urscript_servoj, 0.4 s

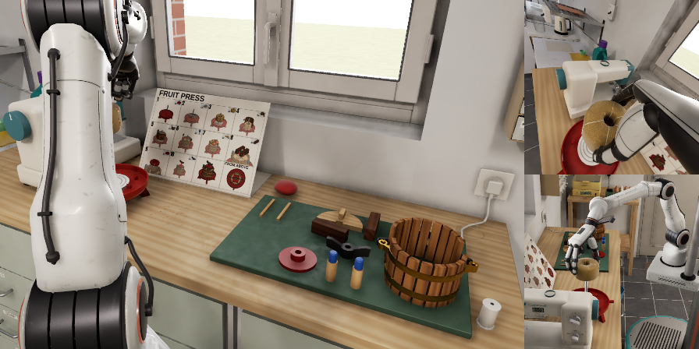R joints -56 22 78 10 51 -25, 374 648 273, -24 15 -96, 49 87 2, 112, tips 22 0 177, 33 136 180, 8 132 178, -14 61 79, -31 59 72. Torso joints 529. Base. Camera -46 -375 582, 65 63 -42, 71 -71 3
servoj([-0.9732, 0.3864, 1.3641, 0.1769, 0.8957, -0.4372])
rq_move(45)
set_thumb([0.022, 0.000, 0.177])
set_index([0.033, 0.136, 0.180])
set_middle([0.008, 0.132, 0.178])
set_ring([-0.014, 0.061, 0.079])
set_little([-0.031, 0.059, 0.072])
set_torso([0.529])
set_base([0.000, 0.000, 0.0000])

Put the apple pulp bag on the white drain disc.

servoj([-0.9729, 0.4046, 1.4617, 0.2699, 0.7710, -0.4772])
rq_move(72)
set_thumb([0.023, 0.034, 0.177])
set_index([0.032, 0.130, 0.181])
set_middle([0.009, 0.110, 0.176])
set_ring([-0.014, 0.062, 0.079])
set_little([-0.030, 0.059, 0.073])
set_base([0.000, 0.000, 0.0001])
